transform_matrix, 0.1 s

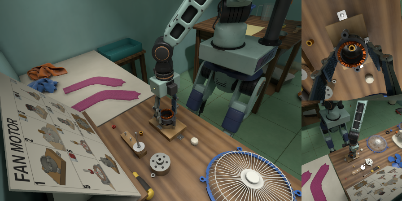R 435 0 839, 1 1 -100, -100 9 0, 71. Base. Camera 789 385 1338, -46 -63 -63, -76 65 -10
matrix: -0.092 -0.996 0.005 0.435 -0.996 0.092 0.008 0.000 -0.008 -0.005 -1.000 0.839; gripper: 0.071
base: 0.000 0.000 0.000

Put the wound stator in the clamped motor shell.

matrix: -0.091 -0.996 0.007 0.435 -0.996 0.091 0.007 -0.001 -0.008 -0.007 -1.000 0.832; gripper: 0.061
